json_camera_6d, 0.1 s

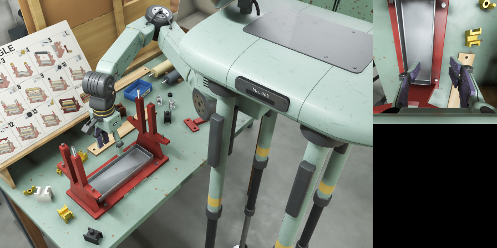R -244 72 1162, 1 75 66, -80 -40 45, 66. Base. Camera 928, 0 -74 -67
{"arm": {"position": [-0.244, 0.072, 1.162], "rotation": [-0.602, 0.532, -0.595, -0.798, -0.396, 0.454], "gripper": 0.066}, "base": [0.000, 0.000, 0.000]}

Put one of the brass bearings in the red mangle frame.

{"arm": {"position": [-0.285, 0.070, 1.176], "rotation": [-0.555, 0.559, -0.616, -0.832, -0.368, 0.416], "gripper": 0.048}, "base": [0.000, 0.000, 0.000]}
